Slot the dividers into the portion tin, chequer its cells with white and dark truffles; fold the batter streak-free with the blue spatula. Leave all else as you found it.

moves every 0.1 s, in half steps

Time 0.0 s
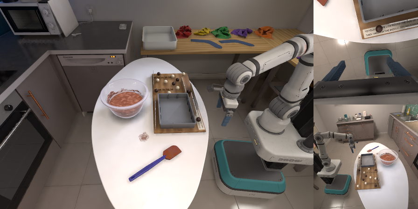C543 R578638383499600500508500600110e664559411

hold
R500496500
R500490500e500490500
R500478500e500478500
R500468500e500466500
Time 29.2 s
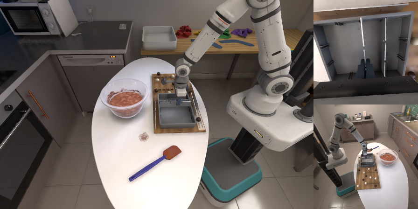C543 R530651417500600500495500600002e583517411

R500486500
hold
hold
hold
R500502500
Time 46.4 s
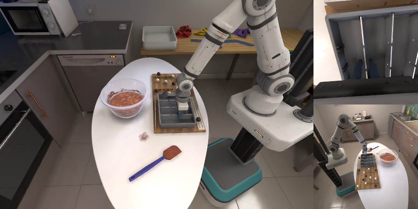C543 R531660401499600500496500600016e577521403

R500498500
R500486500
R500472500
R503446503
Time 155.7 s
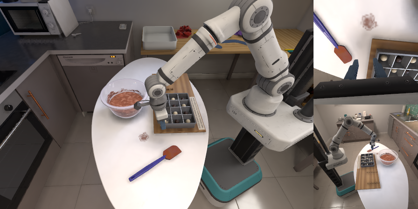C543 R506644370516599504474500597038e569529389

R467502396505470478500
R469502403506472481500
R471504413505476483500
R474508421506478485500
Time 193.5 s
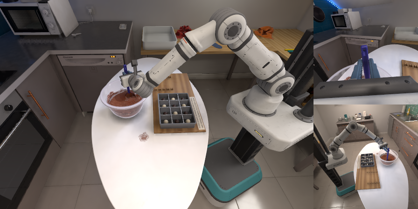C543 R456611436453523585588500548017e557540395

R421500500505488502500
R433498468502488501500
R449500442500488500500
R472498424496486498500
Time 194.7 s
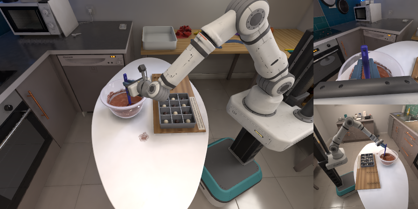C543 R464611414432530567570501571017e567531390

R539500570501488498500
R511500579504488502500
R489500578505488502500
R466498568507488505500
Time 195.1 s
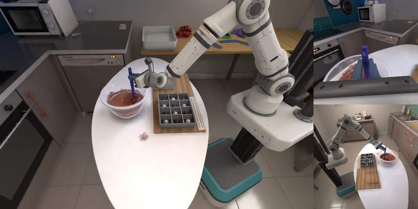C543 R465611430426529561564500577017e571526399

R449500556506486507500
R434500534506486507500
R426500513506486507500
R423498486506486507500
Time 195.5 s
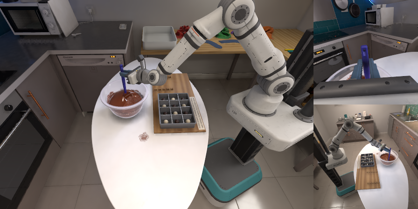C543 R451611435419523554556500583017e565531405

R435500469505486504500
R480498461500486500500
R532498462497486497500
R564496463496486494500
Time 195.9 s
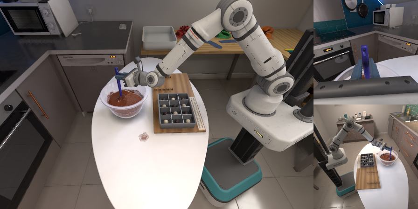C543 R450611428414523546547500588017e564532404

R571498463495488491500
R568500465495490491500
R566500470495488491500
R555498494496488494500
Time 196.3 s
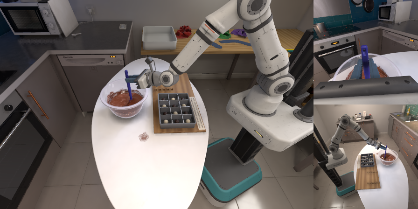C543 R464611421412529537539500592017e573524402

R540500522498488495500
R509502550501488498500
R481500564501486503500
R454498560502486505500
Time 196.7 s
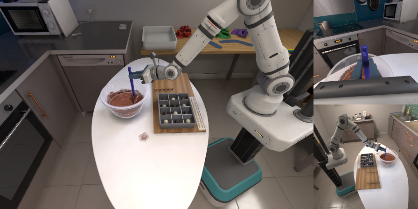C543 R464611431409529529530500595017e576522409

R440500548503486508500
R429500521505486509500
R426500500502486510500
R428498475501486507500
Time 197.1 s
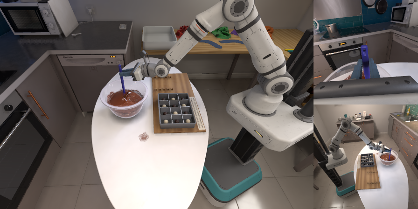C543 R449611434405524520521500598017e569528415

R440498458501486507500
R475498454501486503500
R513500460500486500500
R550498476500486496500
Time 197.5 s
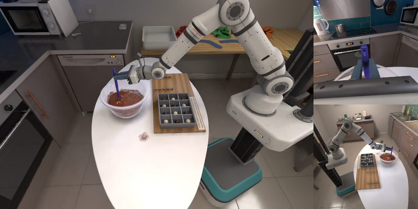C543 R446611426403523511511500599017e566531413

R571498488499488493500
R577498495498488490500
R576500496498488490500
R570500505500488491500
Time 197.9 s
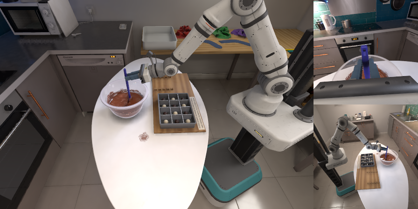C543 R462611425404528502502500600017e574523415

R557500514501488492500
R517500536502486496500
R472500553499486502500
R440502552500486504500
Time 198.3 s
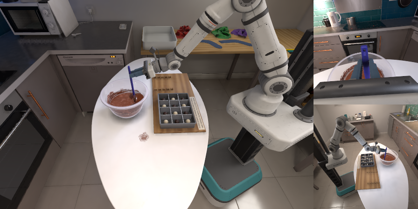C543 R463611433405530493493501600017e577522421

R430500535501486507500
R429498508500486509500
R427498487498486510500
R436498463498486510500
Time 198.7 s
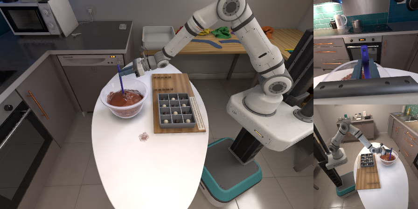C543 R448611433405525483482500598017e568531425

R448500444499486508500
R475498437499486506500
R500498445498488504500
R535498474500488500500
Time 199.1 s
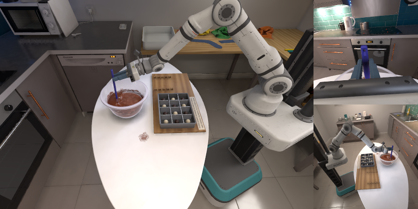C543 R444611422406522474473500596017e564534423

R559498504501486494500
R573498523501486492500
R575498524504488491500
R562500519503490493500
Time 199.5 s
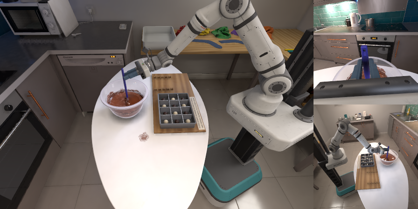C543 R458611425410527466465500594017e571529426

R546500514502492495500
R525502509
hold
R501500498501500498500
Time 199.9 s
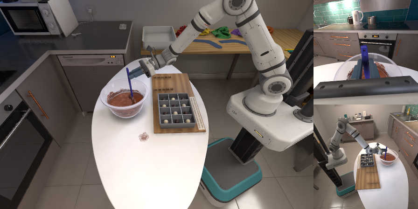C543 R463611427411529464462500593017e574526428

hold
R500498500
hold
hold
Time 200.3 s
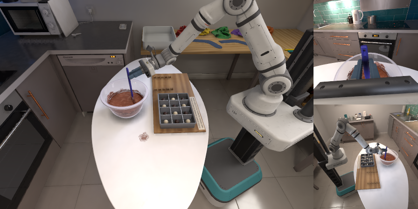C543 R463611427411529464462500593017e574526427

hold
hold
hold
hold
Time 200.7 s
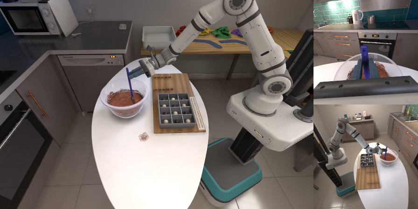C543 R463611427411529464462500593016e574526427

hold
hold
hold
hold
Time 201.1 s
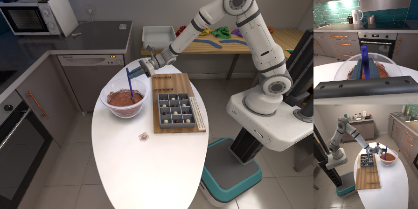C543 R463611427411529464462500593016e574526427

hold
hold
hold
hold
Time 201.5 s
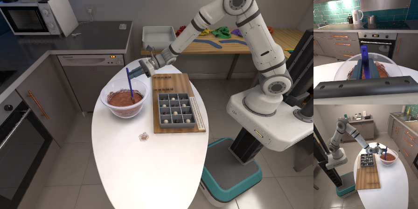C543 R463611427411529464462500593016e574526427

hold
hold
hold
R515500505501502498500
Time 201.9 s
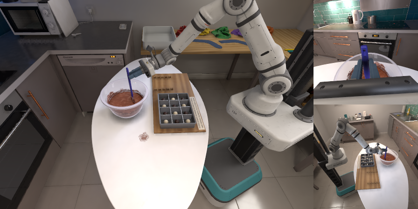C543 R463611427411529464462500593016e574526427

R530500502501504498500
R526498476501508498500
R509498445500512500500
R481500428499512502500
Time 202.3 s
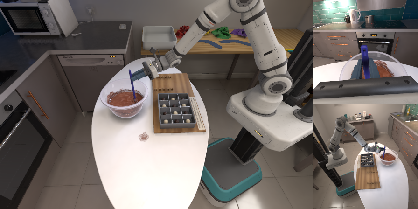C543 R466611420409530470469499595017e577523423

R461500435498514505500
R442500453497514507500
R432500472497514507500
R425500495497514507500
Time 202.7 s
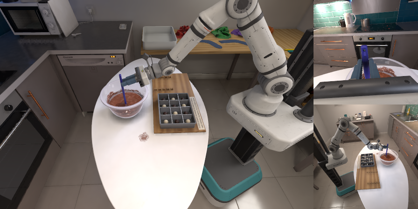C543 R454611412406526479478500598017e571526416

R428500520499514508500
R435500543499514508500
R449498561499514506500
R478498574498512504500
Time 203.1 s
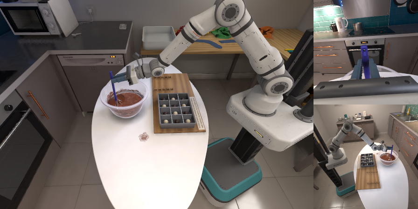C543 R442611421403522488488500599017e564533417

R510498577500512500500
R540498572502514496500
R558498556502514495500
R569498533501514492500
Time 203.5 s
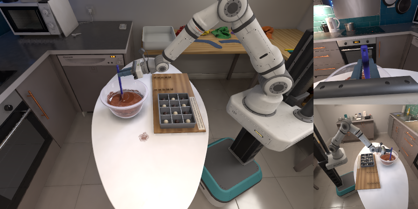C543 R450611434403524497497500600017e568530422

R573498513500516491500
R572500486500516491500
R566500464500514491500
R554500443500514491500
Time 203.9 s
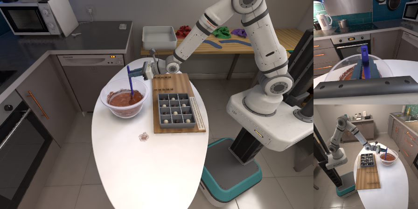C543 R464611431405529507508500600017e576522417

R538500429501512494500
R506500422501512498500
R473500427499512502500
R447500442498512504500
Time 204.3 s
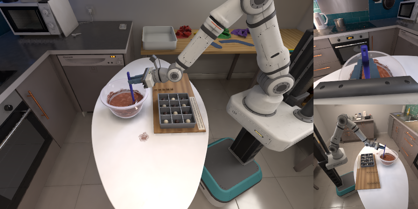C543 R464611416406530516517499599017e577521407

R433500459499512506500
R427498483499512508500
R426500504500514511500
R432498529502514510500
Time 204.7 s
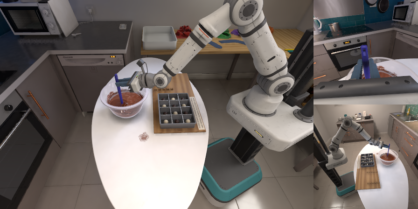C543 R449611413407525525526500597017e569528402

R443500549503514508500
R460498570501514507500
R481498573501514507500
R518498543501514503500
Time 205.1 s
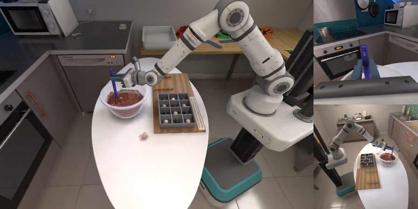C543 R442611426409522535535501593017e562534406

R550498500499514497500
R569496473499512493500
R572498466498512490500
R571500468495512491500
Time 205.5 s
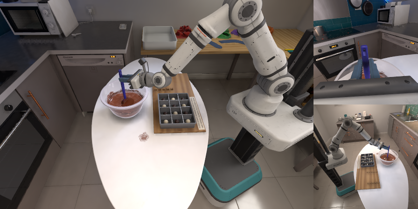C543 R456611422413526542544500590017e568528402

R566500466495512491500
R541500461496512494500
R510500458497514497500
R468502464500514500500
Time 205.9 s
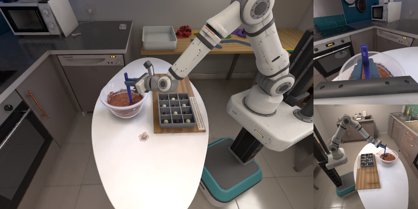C543 R462611414418529550552500586017e572525396

R439500475501514503500
R424500499502514505500
R426498520503514508500
R438498542505514509500
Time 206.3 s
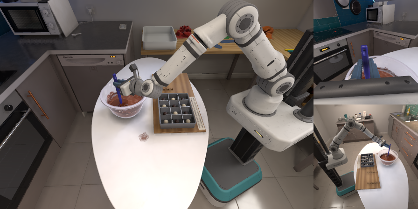C543 R447611415423526558561500580017e563534393

R454498559505514509500
R477498573505512509500
R495498575504512506500
R519498550504512502500
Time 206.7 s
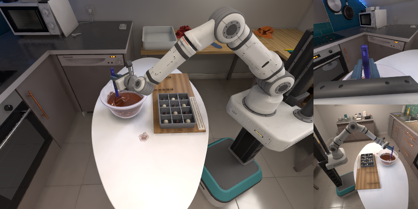C543 R443611429428522566568501574017e557540397

R539498515501514498500
R550498476497514497500
R553498454493514495500
R551500444493512495500
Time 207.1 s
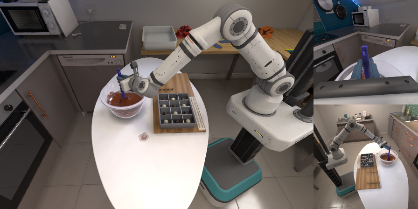C543 R453611424435525572574500567017e560537394

R550500441494512493500
R541500442493512495500
R526498446493514495500
R482500466496514498500
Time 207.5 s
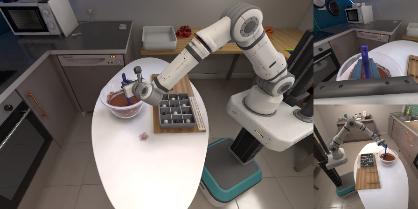C543 R460611412443530577580500560017e564535387

R441502489500512500500
R423502516503512503500
R428500534506514507500
R448498554508514508500
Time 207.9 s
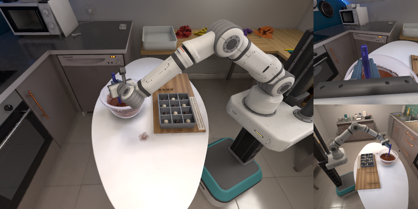C543 R446611416451527583586500551017e554547386

R466498566508514506500
R491498575508514506500
R511498575507514503500
R531498558505512502500
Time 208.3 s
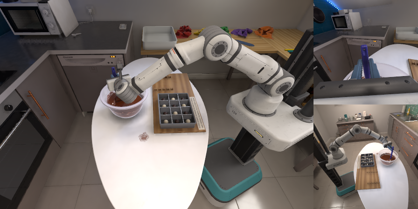C543 R445611431458522588590500543017e549553391

R545496533502512501500
R544498489498514499500
R534500452495514498500
R527500429493514497500
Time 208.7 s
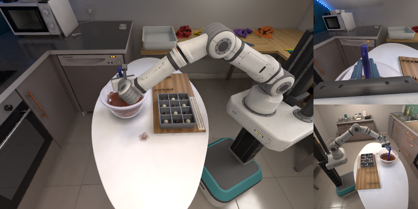C543 R453611427467524591594500534017e551551390

R528498427493512497500
R524498441493510497500
R517500457494508499500
R510502478
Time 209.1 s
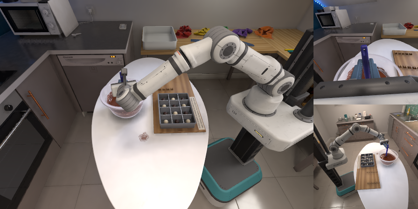C543 R457611416473528592596500528017e552552384

R504500491496502498500
hold
R500498500
hold
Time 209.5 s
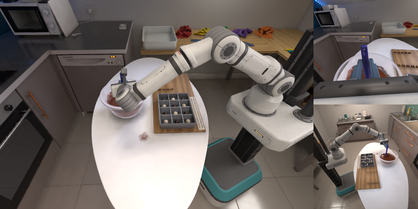C543 R457611415474529592596500527017e552552383

hold
hold
hold
hold
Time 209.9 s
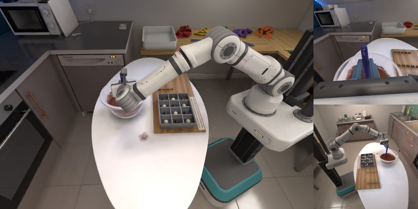C543 R457611416474529592596500528016e552552383

hold
hold
hold
hold
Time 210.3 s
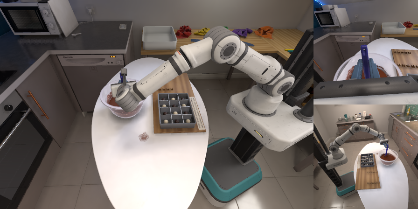C543 R457611416474529592596500528016e552552383

hold
hold
hold
hold
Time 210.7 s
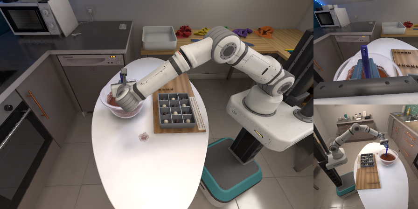C543 R457611416474529592596500528016e552552383

hold
hold
R498484504500498500500
R496466509
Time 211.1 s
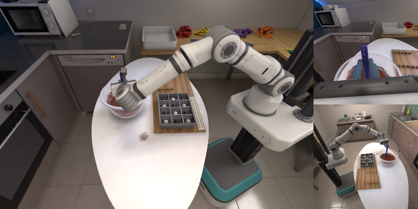C543 R457609416473529592596499528017e552551383

R492442514501490498500
R485432513503482497500
R482440505505470493500
R479456497506462492500
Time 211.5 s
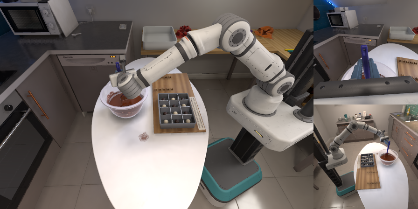C543 R454598418460528587590496543017e557543386

R478470490507458490500
R480476487505456489500
R481482483505456489500
R484484482505456489500
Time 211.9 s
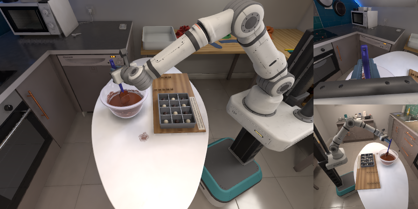C543 R450593415437529572572487568017e565533390

R484488482505458489500
R487490481506458487500
R487490479506458487500
R488490477504456486500
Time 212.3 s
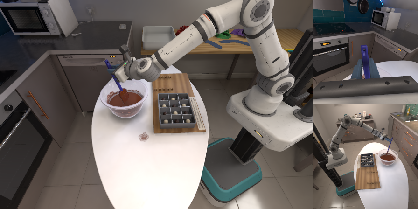C543 R447591410421532552548479585016e571526394

R489492475504458486500
R492494474506458487500
R493494471506458487500
R493494471506458487500
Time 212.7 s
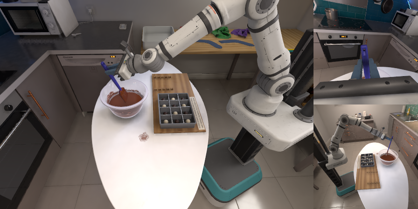C543 R445590405412539528518472594016e576522398

R496492470506458485500
R499492469508458486500
R500492465508458486500
R501494463510458487500
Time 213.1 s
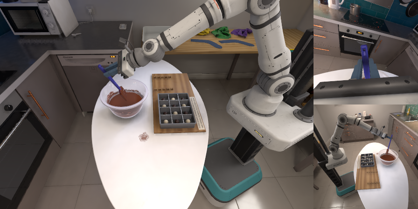C543 R444588398412547504486466593016e579520401

R503498464511462485500
R504500467510466487500
R506502466510466487500
R507504464513462486500
